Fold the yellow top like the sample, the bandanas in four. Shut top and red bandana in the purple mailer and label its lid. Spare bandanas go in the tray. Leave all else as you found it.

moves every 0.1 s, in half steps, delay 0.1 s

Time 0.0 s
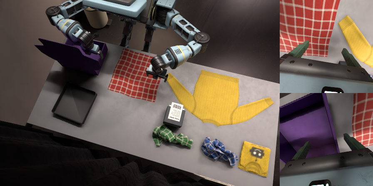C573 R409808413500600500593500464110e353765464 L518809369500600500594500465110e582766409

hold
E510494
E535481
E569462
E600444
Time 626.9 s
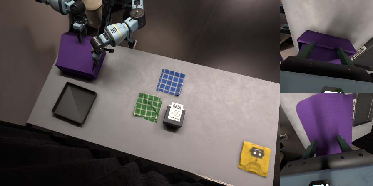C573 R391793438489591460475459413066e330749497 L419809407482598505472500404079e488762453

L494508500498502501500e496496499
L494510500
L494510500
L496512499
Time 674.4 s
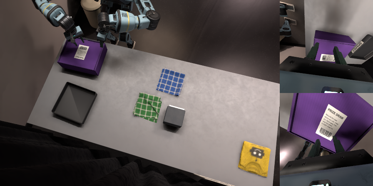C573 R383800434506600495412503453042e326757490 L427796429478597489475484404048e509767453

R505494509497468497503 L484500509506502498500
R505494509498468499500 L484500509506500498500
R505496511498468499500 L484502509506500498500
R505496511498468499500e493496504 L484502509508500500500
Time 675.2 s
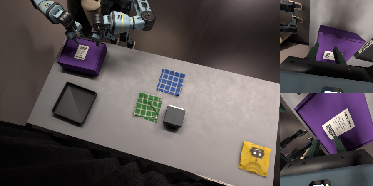C573 R385798439510599495445502417048e323758492 L419797433479598499475494403048e502767451

R508498514497470497500 L482500509506500500500
R508498514498474499500 L484502509506502498500
R510498512498478499500 L488500508504500499500
R507500509498482501500 L491500505504500499500
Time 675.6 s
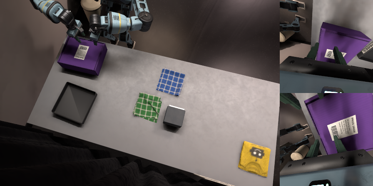C573 R387798442513599496464501407048e322759492 L416797435480598504474499403048e498767450

R504502505500488500500 L493500504
R503500503500494500500
hold
hold
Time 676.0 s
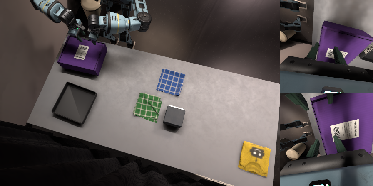C573 R389798443514599496474500404048e322759492 L414797436480598506474500403048e496767450

hold
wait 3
L501500502
hold
hold
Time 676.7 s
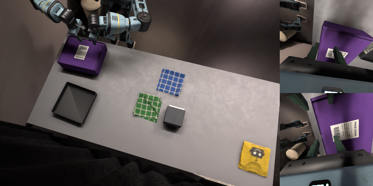C573 R389797443513599496474500404048e322759492 L414797436480598506474500403048e496767450

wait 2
B500502500
B500505500
L502500499 B500507500
B500509500
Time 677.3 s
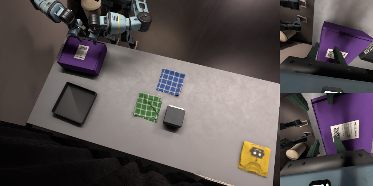C573 R390797443513599496474500404048e323759492 L415797436480598506474500403048e497767449

B500511500
B501514500
B501516500
B500518500
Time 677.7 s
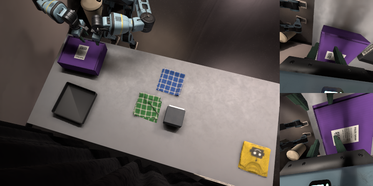C573 R395797441514599496474500404048e327759490 L420797434480598506474500403048e501767448

B500520500
R500500500 B500522500
B501524500
B501525500
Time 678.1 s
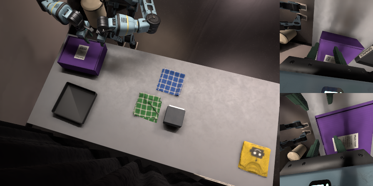C573 R403797438513599496474500404048e336759488 L429797431480598506474500403048e510767445

B501527500
B500529500
B500531500
B500533501
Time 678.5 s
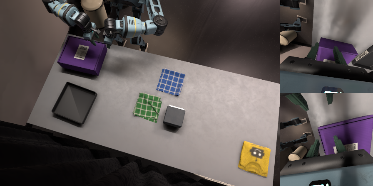C573 R415798435513599496474500404048e347759484 L440797428480598506474500403048e521767442

B501534501
B501535500
B501536500
B501537500
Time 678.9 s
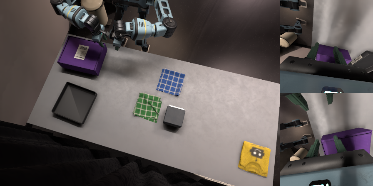C573 R429798430513599496474500403048e361759480 L455797423480598506474500403048e535767438

B501537500
B501538500
B500539500
B500540500
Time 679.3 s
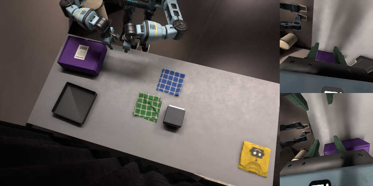C573 R445798426513599496474500403048e376759475 L471797419480598506474500403048e550767433

B501541500
B501541500
B501541500
B501540500
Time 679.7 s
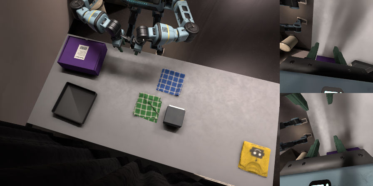C573 R462798421513599496474500403048e393759470 L488797414480598506474500403048e567767428

B501540500
B501540501
B501540501
B500539500
